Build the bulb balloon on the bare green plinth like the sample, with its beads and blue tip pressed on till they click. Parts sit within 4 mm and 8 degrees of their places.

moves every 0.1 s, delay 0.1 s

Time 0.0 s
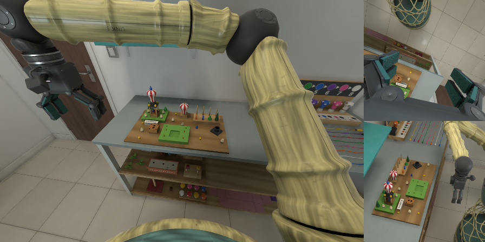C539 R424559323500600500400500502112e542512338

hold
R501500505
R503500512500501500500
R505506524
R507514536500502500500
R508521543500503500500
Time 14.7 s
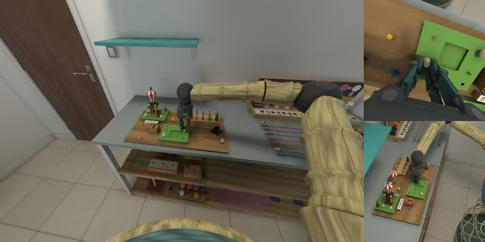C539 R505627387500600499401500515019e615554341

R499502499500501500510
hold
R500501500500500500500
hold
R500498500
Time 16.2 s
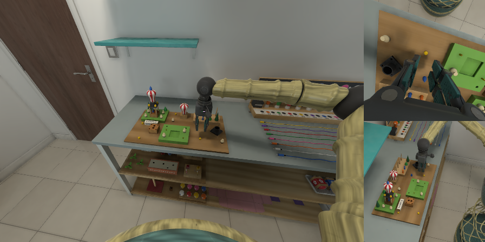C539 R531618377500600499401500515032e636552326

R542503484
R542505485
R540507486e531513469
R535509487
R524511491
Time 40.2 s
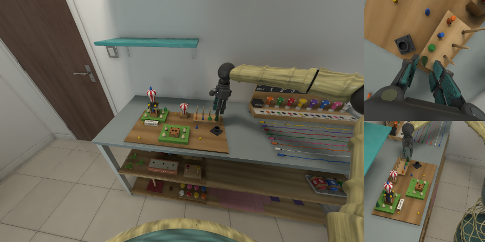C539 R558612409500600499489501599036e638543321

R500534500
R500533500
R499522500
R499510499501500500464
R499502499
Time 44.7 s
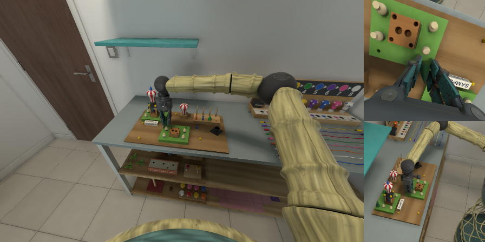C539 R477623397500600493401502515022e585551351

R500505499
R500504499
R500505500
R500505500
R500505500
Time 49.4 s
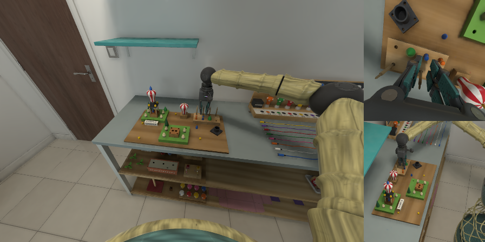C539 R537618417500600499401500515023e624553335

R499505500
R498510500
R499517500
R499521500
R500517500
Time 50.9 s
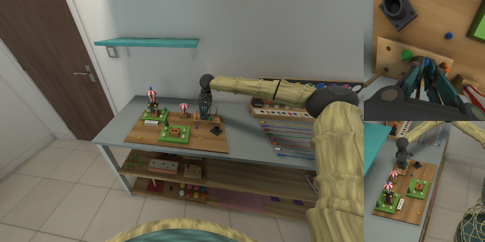C539 R537626417500600499401500515012e624557336

R490476493500501500500
R481473486500502500500
R471477480500502500500
R464484476500503500500
R461490474500503500500e486493506
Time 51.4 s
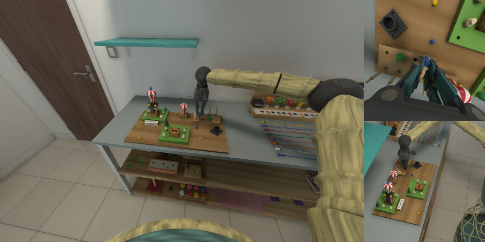C539 R528615410500600500402500517012e622551336

R461492473499503500500
R461495472499503500500
R461496472500503500500
R460497472500503501500
R461499473500503501500
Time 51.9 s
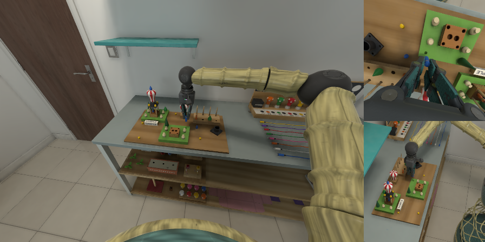C539 R506611395501600500403501523012e613546340

R464502475499503500500
R467504477499502500500
R476507483
R486510490500501501500
R494509496
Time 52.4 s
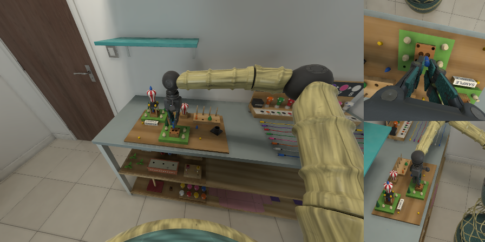C539 R489613384501600499404501527012e602543344

R499505499
R500501500
hold
hold
R500501500
R501503499
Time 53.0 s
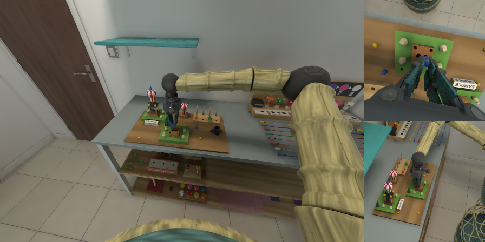C539 R488615383500600499404500528012e601544344

R501504499
R500505500
R500505500
R500505500
R500505500
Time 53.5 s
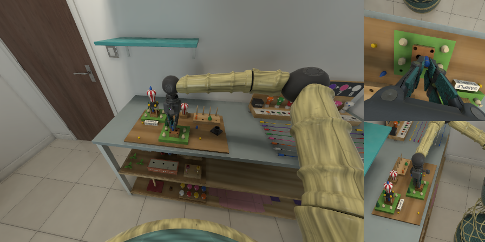C539 R489618383500600499404500528012e601545345

R500505499
R499505499
R500505500
R500505500
R500505500
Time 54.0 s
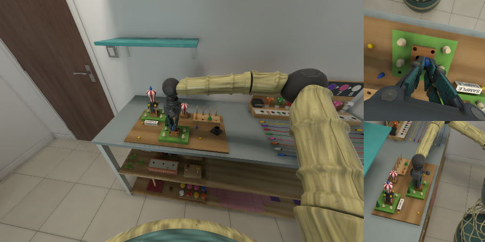C539 R489621383500600499404500528012e601546345

R500503500
R500502500
hold
hold
R500500500
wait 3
R500500500500500500510
hold
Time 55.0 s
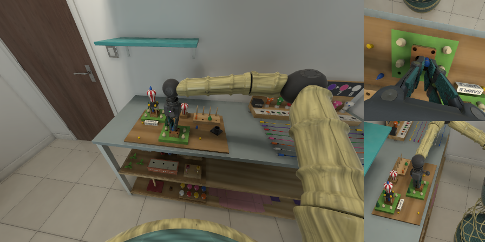C539 R489621383500600499404500528011e601547345

hold
hold
R499497500
R499490500
R503482502500502499500
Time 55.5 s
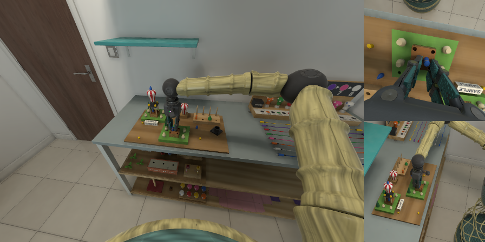C539 R489620383500600499404500528022e601546345

R511476508500506499500
R519477515500511500500
R527485522500515500500
R530494526500517500500
R530498526500517500500
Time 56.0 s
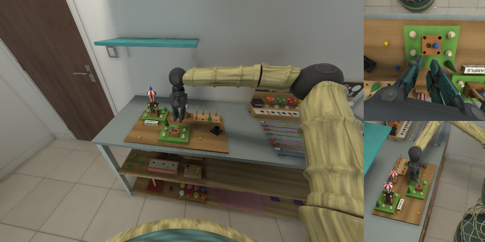C539 R498611391500600499411501545022e605541342

R531499526500518500500
R531500526501518499500
R532501526501518499500
R531502526500517500500
R530505525500517500500
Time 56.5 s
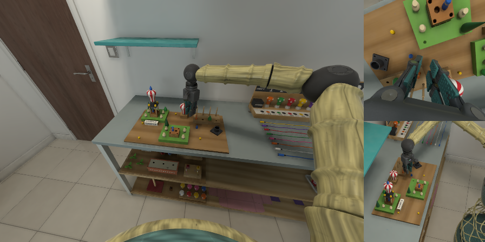C539 R516611405500600499431501572022e613542338

R529508524501516499500
R524509521501514499500
R517512514500510500500
R510513508500506500500
R504508504
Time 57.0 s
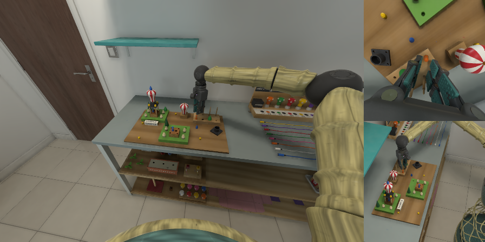C539 R529616416500600498451501587022e617545337

R500503500
hold
hold
hold
R499505500
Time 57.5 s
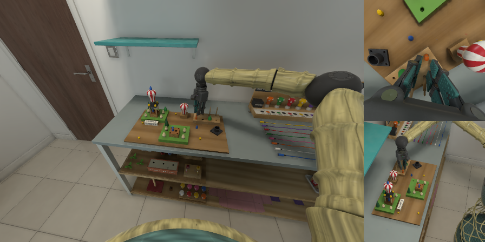C539 R529618416500600499452501588022e617546337

R499510500
R499517500e502511502
R500521500
R500517500
R499508500
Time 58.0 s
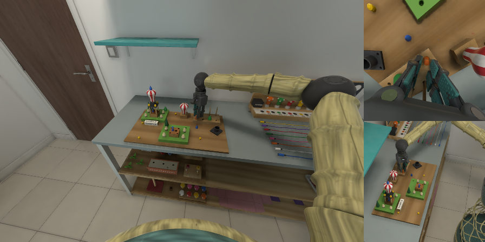C539 R529625416500600499452501588022e617549338

R499502499501500500500
hold
hold
R500500500500500500478
hold
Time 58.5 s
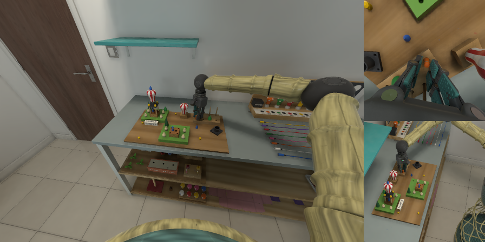C539 R529627416500600500452500588022e618550338

hold
hold
R500498500
R500492500
R498483499
R492475491500502500500
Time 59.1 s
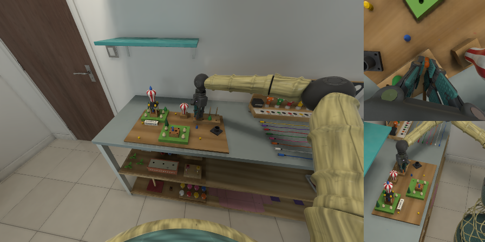C539 R529625416500600499452500588011e618550338

R484472482500505500500
R476476473500508500500
R471484467499510500500
R468490464499511500500
R468493463499511500500
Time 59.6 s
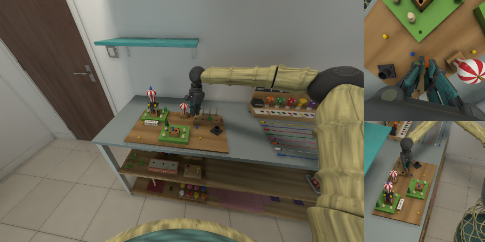C539 R519613406500600500462500592011e616541336

R468495463500511500500
R468497464500511500500
R470500465499510501500
R473503469499509501500
R481508477499507500500e491500505
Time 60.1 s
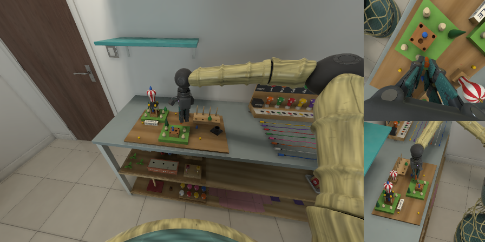C539 R502611386500600500482500598011e610534337

R488512487500504500500
R494510495
R498505498
hold
hold
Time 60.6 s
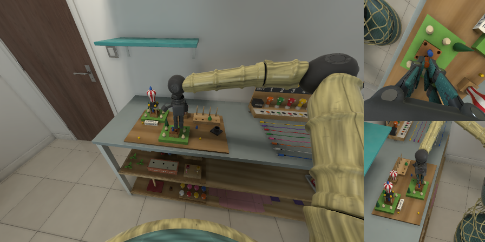C539 R496616379500600500489500599011e606534338

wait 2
R500500500
R501502500
R501504500
R501505500
R500504500
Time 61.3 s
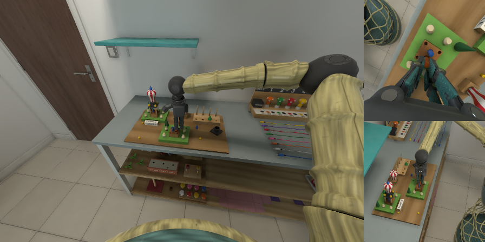C539 R496617379500600500488500599011e606535339

R500504500
R499505500
R500505500
R500507500
R500505499
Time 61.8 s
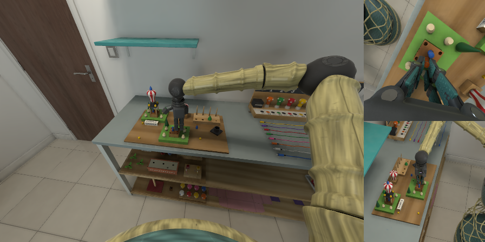C539 R496619379500600500488500599011e607536339

R500505499
R500505500
R500505500
hold
hold
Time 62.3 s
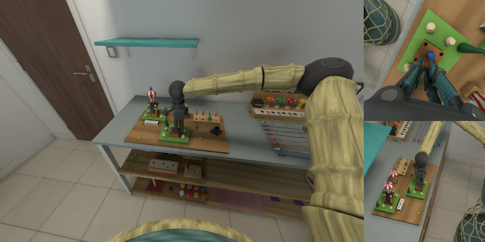C539 R496622379500600500488500599011e606537340

R500500500500500500500
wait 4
R500500500500500500510
hold
hold
hold
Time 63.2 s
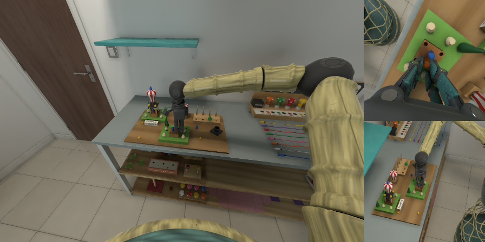C539 R496622379499600500489500599022e607537339

R499496500
R499490499
R504482502499498500500
R513475508499493500500
R524476515500486500500
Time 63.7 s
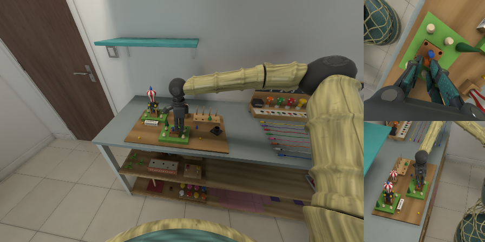C539 R497617379500600499487501599021e607535339

R533485520500480500500
R539493525500477500515
R541497527500476500500
R541498526500476499500
R540499526501476499500
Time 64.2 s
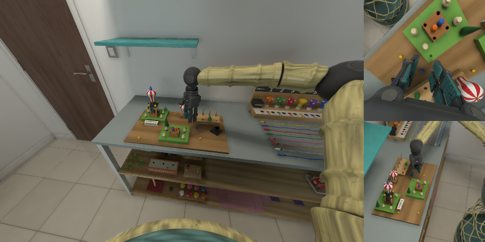C539 R515610391499600499452501588037e620538333

R540500526501476500500
R540502526500476500500
R540504525500476499500e516515494
R537506523500478499500
R530508519500482500500
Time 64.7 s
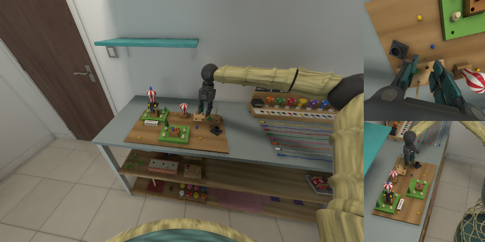C539 R538611405499600499418500558036e630546329

R520511513501488500500
R510511507501493499500
R503507503
hold
R499501499
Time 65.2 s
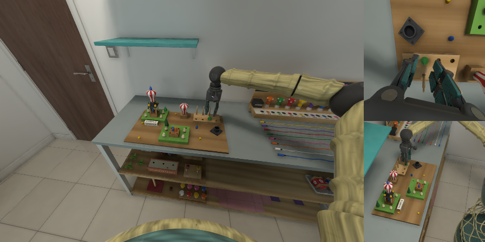C539 R548616411500600499408500540036e633550328

R499500499
hold
hold
R499504500
R499510499
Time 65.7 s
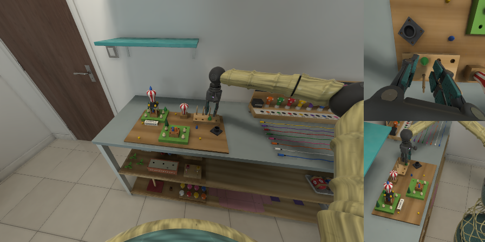C539 R548616411500600499408500540036e633550328

R499514499
R499516500
R499517500
R500517500
R500512500
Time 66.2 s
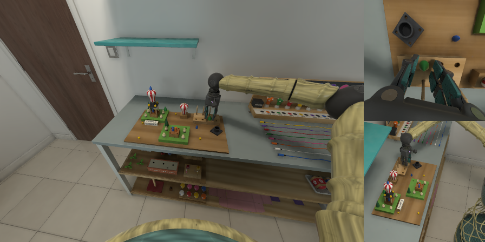C539 R547624411500600499408500540036e633553329

R500507499
hold
hold
R499500500500500500464
hold
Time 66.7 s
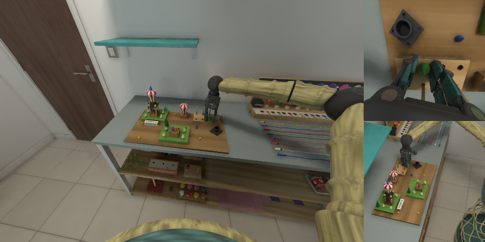C539 R548627411500600499408500540037e633555329

hold
hold
R500498500
R500490500
R497482499500499500500
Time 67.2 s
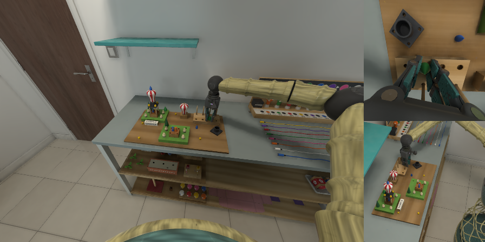C539 R548627411500600499408500540022e633555329

R484478492500497500500
R469478485500495500500
R459485481500493500500e485493509
R455493478500491500500e482497512
R453498478499491500500
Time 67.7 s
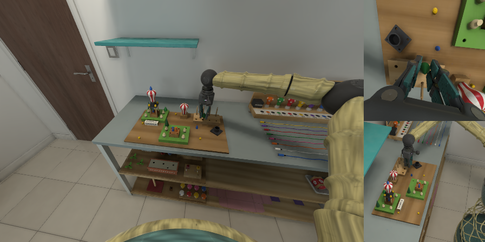C539 R534617405500600500405500532022e629550331

R454500478499492500500
R455504478500492501500
R460507480500492501500
R472511486500494501500
R483513492
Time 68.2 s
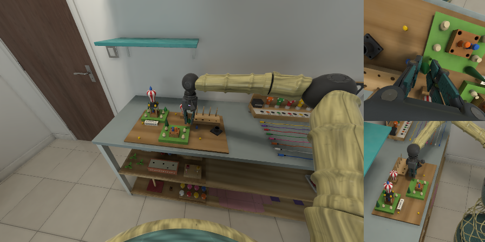C539 R510619393500600499401500517022e617548338

R492510496500499500500
R498505499
hold
hold
hold
hold
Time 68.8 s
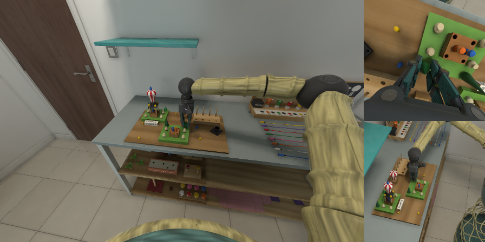C539 R507623392500600499401500515022e614549340

hold
R500502500
R500504500
R500505500
R500505499
R500505499
R500504500
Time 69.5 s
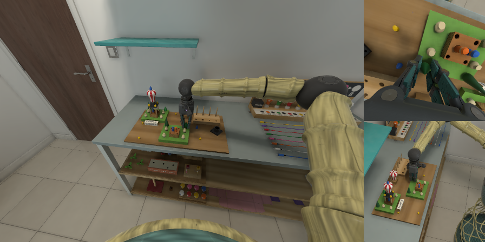C539 R507625392500600499401500515022e614550340

R500504500
R500505499
R500505499
R499504500
R499503500
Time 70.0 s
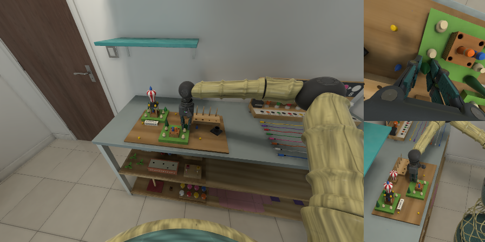C539 R508627392500600500401500515022e614551340

hold
hold
R500500500
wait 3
R499500500500500500510
hold
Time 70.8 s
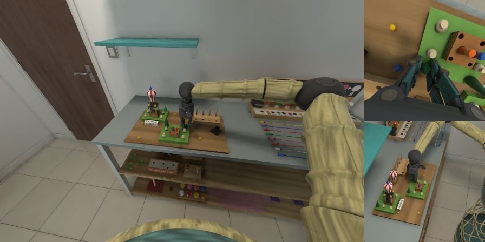C539 R508628392500600499401500515022e614551341

hold
hold
R500496500
R500489500
R501479501
